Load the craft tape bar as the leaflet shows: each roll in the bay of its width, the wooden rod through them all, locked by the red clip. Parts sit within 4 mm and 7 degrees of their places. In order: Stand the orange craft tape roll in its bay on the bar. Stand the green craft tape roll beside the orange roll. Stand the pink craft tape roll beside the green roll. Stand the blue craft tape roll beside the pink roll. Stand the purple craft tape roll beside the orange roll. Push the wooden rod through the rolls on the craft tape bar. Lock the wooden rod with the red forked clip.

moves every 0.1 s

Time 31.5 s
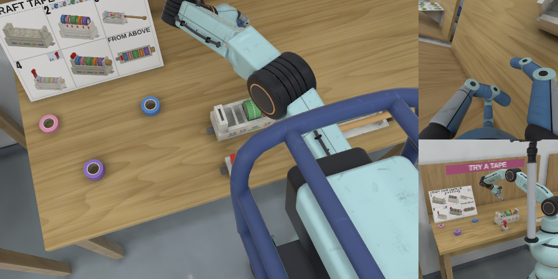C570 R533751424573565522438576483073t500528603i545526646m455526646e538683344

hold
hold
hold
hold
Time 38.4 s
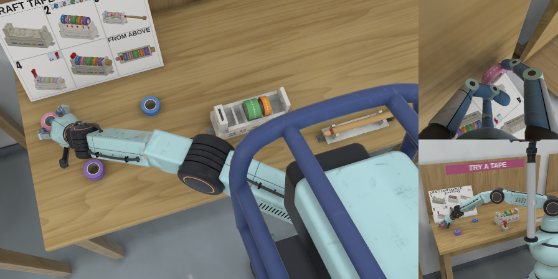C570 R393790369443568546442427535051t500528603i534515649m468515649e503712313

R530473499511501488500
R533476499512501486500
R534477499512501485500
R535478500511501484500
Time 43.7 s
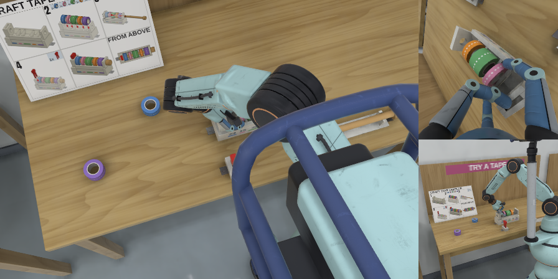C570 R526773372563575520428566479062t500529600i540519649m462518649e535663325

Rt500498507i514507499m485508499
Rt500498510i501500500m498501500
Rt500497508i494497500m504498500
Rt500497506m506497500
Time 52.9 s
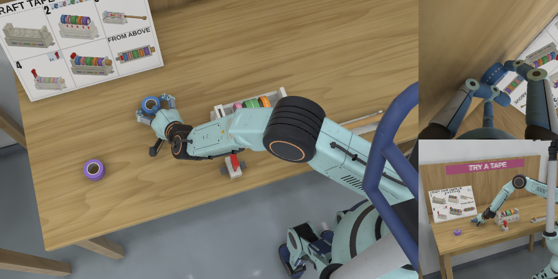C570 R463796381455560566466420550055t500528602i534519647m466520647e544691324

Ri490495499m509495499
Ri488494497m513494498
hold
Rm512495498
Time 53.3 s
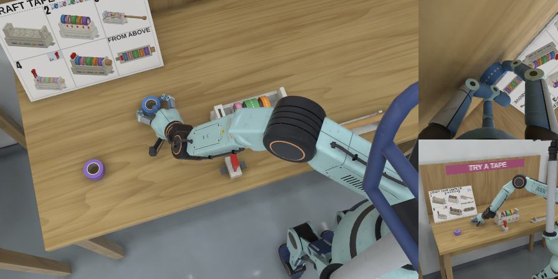C570 R463795381455560566466420550053t500528602i533517648m467518648e544691324

hold
Ri488496498
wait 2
R501488499501500497500
R503476499503500494500
R505474498505499489500
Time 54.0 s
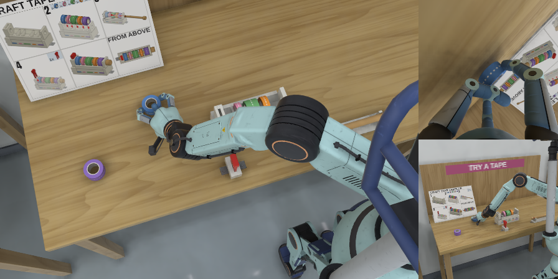C570 R464791381458560568463420548052t500528602i533516648m467515648e545687322

R507480498506499484500
R507483497506500483500
R508483497505500482500
R509483497504499481500
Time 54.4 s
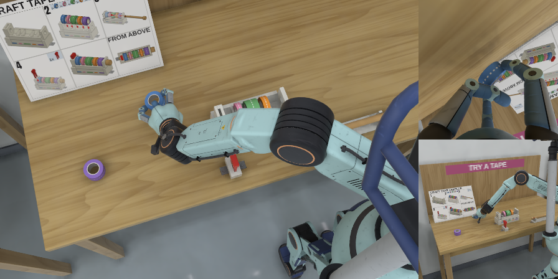C570 R468782380473563572443428541052t500528602i533515648m467515648e546682319

R509483497504499482500
R510484497503499482500
R510483497501499481500
R511484497500499481500
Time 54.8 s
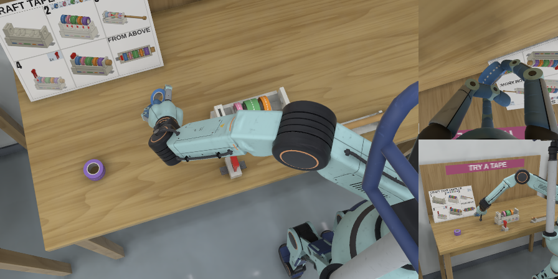C570 R472775379489566574425445537051t500528602i533515648m467515648e546680316

R512485497500499481500
R513486497499498481500
R513486497497498482500
R514486497496498482500
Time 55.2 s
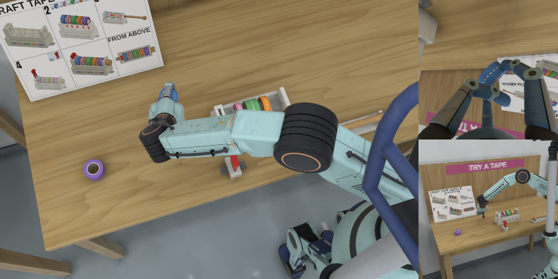C570 R478769377505569572412469536052t500528602i533516648m467515648e546679315

R515487497496498482500
R515489497495498482500
R515489497493498482500
R516490497492498483500
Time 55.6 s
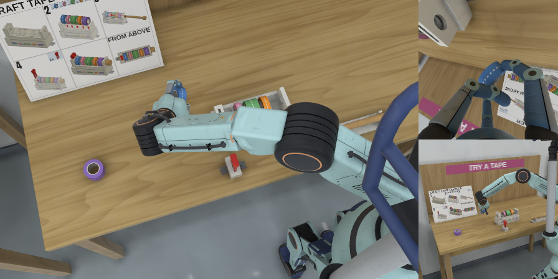C570 R486764375522571567406497534052t500528602i533516648m467515648e547678315

R516491497491497484500
R516491497491497485500
R517491497490497485500
R518493498489497486500
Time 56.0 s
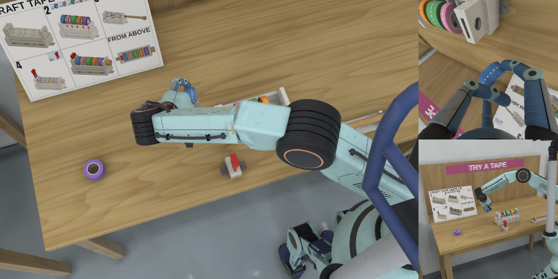C570 R493760374535573558407523528052t500528602i533516648m467515648e548678316

R518493498488497486500
R518493497487497487500
R518494497486496488500
R518494498485496489500
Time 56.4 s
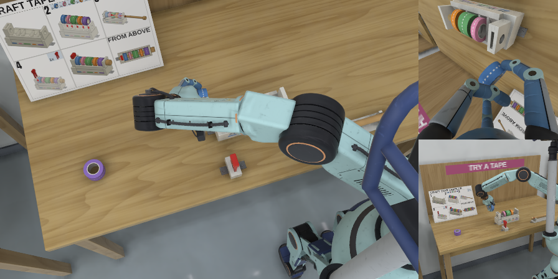C570 R502757372547576546412545515052t500528602i533516648m467515648e549677319

R519494498485496490500
R519495498485496491500
R520497498484495492500
R520499498483495493500
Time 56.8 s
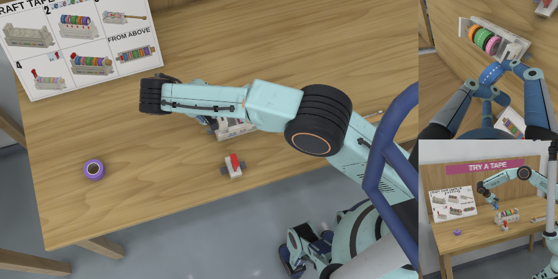C570 R510755371554578531419558497051t500528602i533516648m467515648e552674322

R520500498484496494500
R518506499486496496500
R514511499489496498500
R508509499493498499500
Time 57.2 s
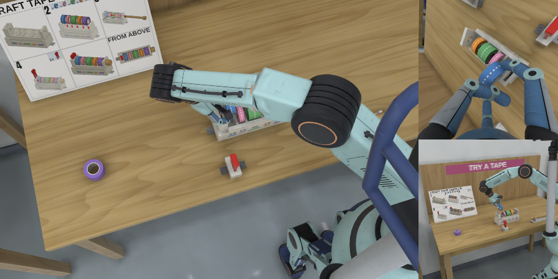C570 R518758370557580518423560479052t500528602i533516648m467515648e555673325

hold
hold
hold
R501506500501500499500
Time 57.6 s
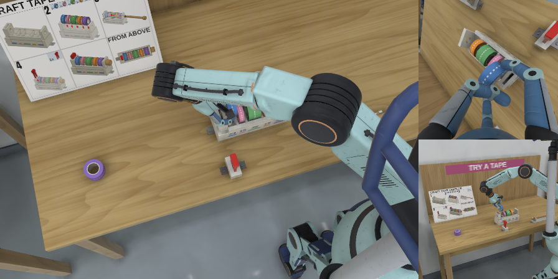C570 R518758369558580517423560477051t500528602i533516648m467515648e555673326

R501513501502500498500
R500517500502500497500
R500518500502501498500
R500518500501500499500
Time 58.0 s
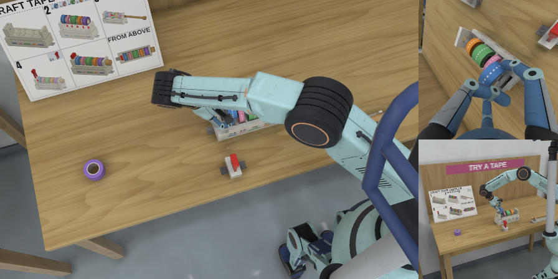C570 R519765369560578518425563480052t500528602i533516648m467515648e553677326

R500516500
R500516500500500500500
R499514500
R499512500
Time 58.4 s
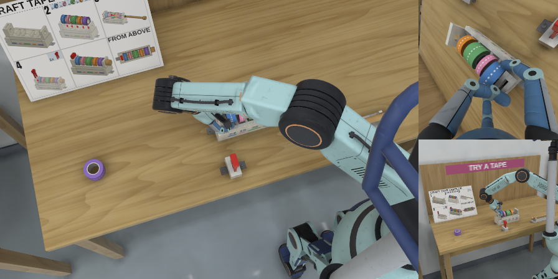C570 R519772370561577519426564479051t500528602i533515648m467515648e551681327

R500511500
R500508500
hold
hold
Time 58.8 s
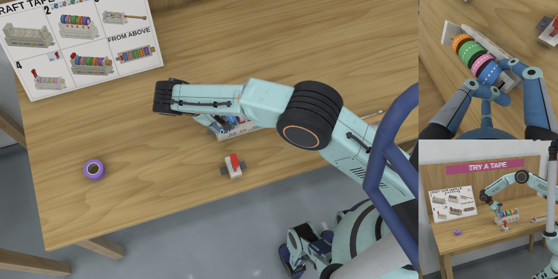C570 R519774369561577519425563480049t500528602i533511647m467512647e550682327

hold
Rt500500502i510506500m490506500
Rt500499503i517510500m483510500
Rt500498503i519511501m481511501
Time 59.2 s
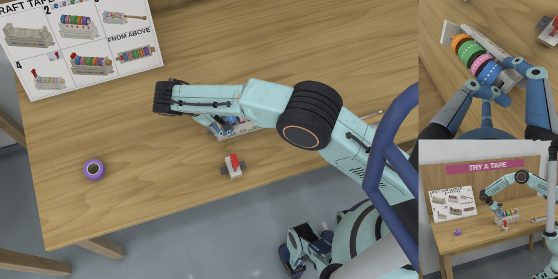C570 R518774369561577519425563479065t500529602i543518648m457518648e550683327

Rt500497503i516508499m483509499
Rt500497504i504502500m496502500
Rt500498504i498498499m502498499
Rt500499505i495497500m505497500
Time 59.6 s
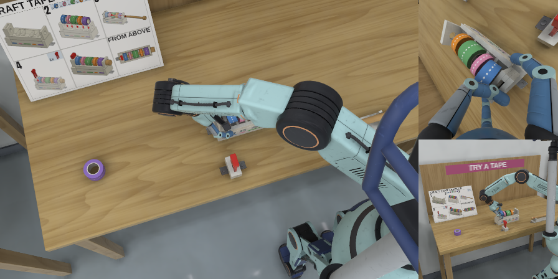C570 R518774369560577519425563479075t500527603i550521647m450522647e550683327

Rt500500502
Rt500501497m502499500
Rt500500495
Rt500498497
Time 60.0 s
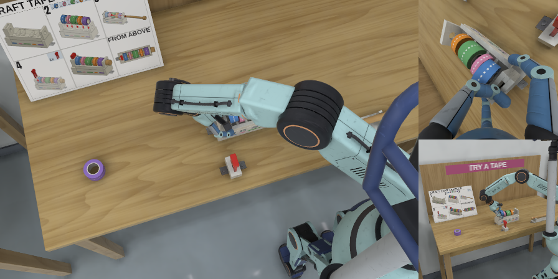C570 R519775369560578519425563479071t500527599i548520647m452520647e550682327

Rt500496500
R501499500t500495501
R504493501t500498498
R507488503t500502498i499502500m501502500
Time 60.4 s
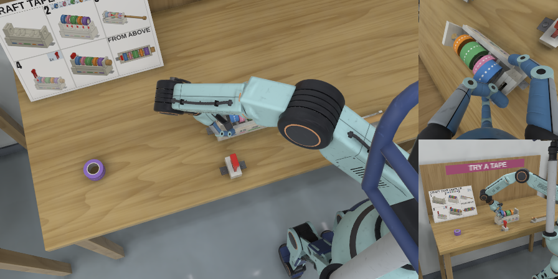C570 R520773370560577519425563479069t500523598i548520647m452520647e551681327

R510489504499500499500t500504500i498504500m502504500
R510494504t500504501i498504499
R506498502t500503502i499504499m501503499
Rt500502502m501502499
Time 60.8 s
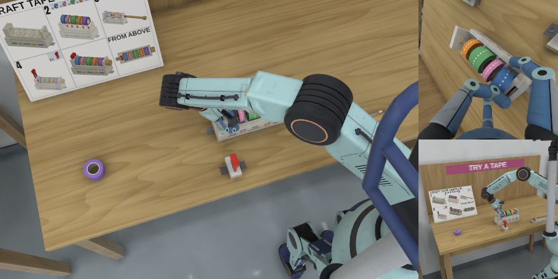C570 R523770371561577518426564479072t500528600i546525647m454525647e553678328

R500500500t500501503i500502500
Rm500502500
Rt500500502m500501500
R497499500500499497500
R494499499501499494500
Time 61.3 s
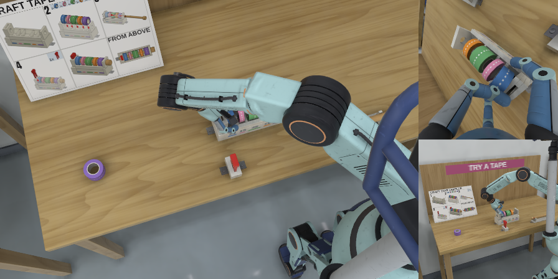C570 R522770371563575519428566478073t500528602i546526647m455526646e552679328

R495501499
R498500500
hold
hold
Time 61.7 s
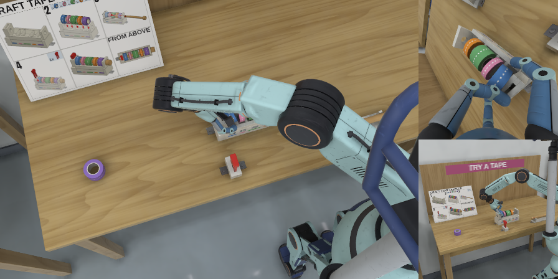C570 R522770371565574519430568479073t500528603i546526647m455526646e551682328

Ri492496500m510495500
Ri484491500m515492500
Ri484491500m515492500
Ri488493500m511494500
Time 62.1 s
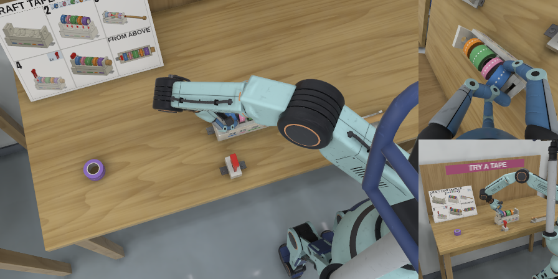C570 R521770371565574519430568479055t500528602i534519647m466519647e551682328

Ri492496499m509495500
Ri488495498m514493499
Ri488496498m514494498
Ri488497498m513496498
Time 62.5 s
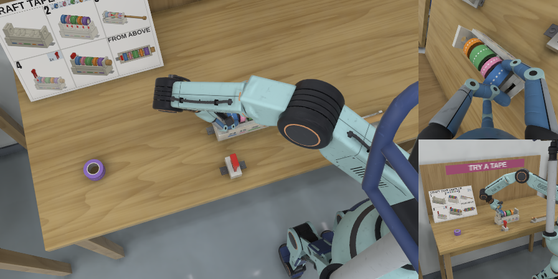C570 R521770371565574519430568479051t500528602i534516648m468515648e551682328

Rm512499498
hold
hold
hold
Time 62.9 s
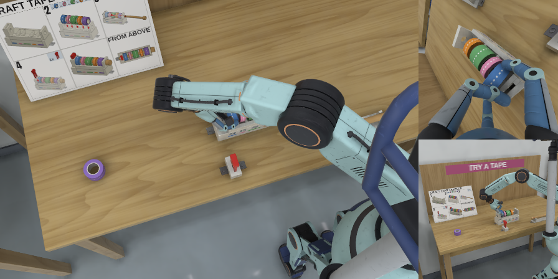C570 R521770371565574519430568479052t500528602i534516648m468516648e551682328

R500499499498500506500
R501497498496500513500
R502496498495500516500
R501496498495500516500
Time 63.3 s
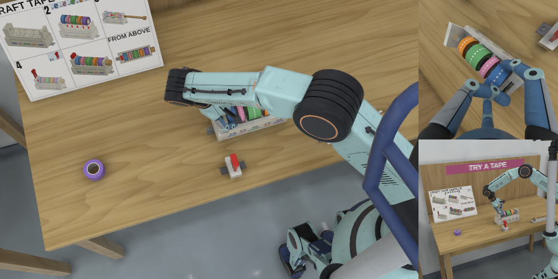C570 R521769370550585515419553475052t500528602i534516648m468516648e556673328

R500498499497500510500
R499499500
hold
hold
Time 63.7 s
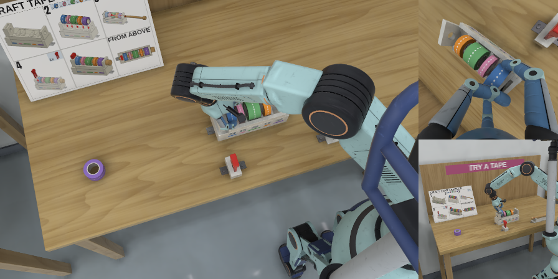C570 R521769370545588514416548474052t500528602i534516648m468516648e560669328

R500501500499501502500
R500502501499501504500
R500504501
R500507501
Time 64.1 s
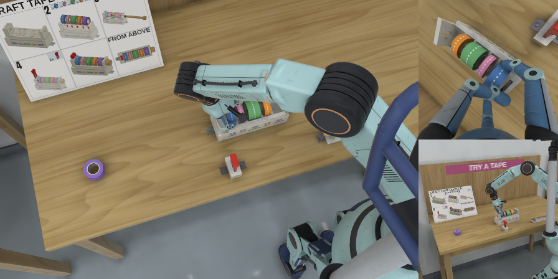C570 R521770370542590513414544475052t500528602i534516648m468516648e560668328

R500509500
R500509500
R500507500
R500505500
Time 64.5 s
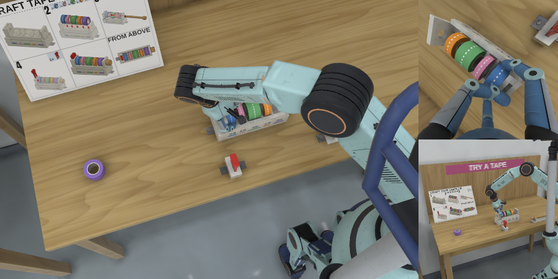C570 R521774370543590513414544475052t500528603i534516648m468516648e559670329

R500503500
hold
hold
Ri510506500m490506500
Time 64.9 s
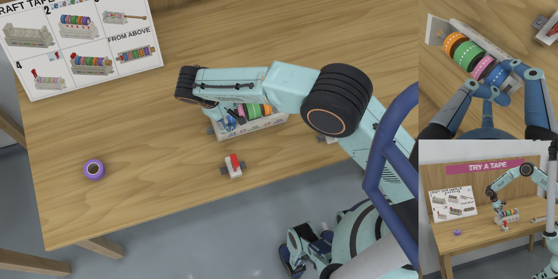C570 R521774370542590513414544475052t500528602i534516648m468516648e559670329

Ri518510500m482510500
Ri519511500m481511500
Ri513508499m484510498
Ri501502499m495505498
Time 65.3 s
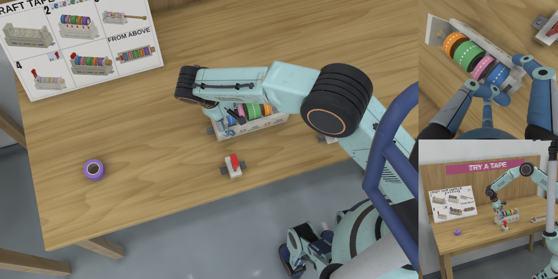C570 R521774370542590513414544475080t500528602i552527648m449527648e559670329

Ri495500499m503501499
Rm506499499
hold
Ri498500500
Rt500500499
